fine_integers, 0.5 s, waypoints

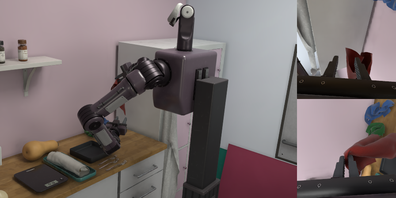R 512 -43 1296, 85 6 -53, -51 -14 -85, 9. L 445 -11 1080, 45 -86 22, 89 46 0, 39. Base. Camera -760 1256 1708, 60 -75 -27, -77 -64 6
51174,-4273,129573,-17386,14664,-9103,862,44510,-1133,107972,7284,12002,-9118,3906,0,0,0

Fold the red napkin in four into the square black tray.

51183,-4302,129571,-17571,14585,-9117,690,45220,-3983,107517,7257,11974,-9117,3957,1,-25,-8
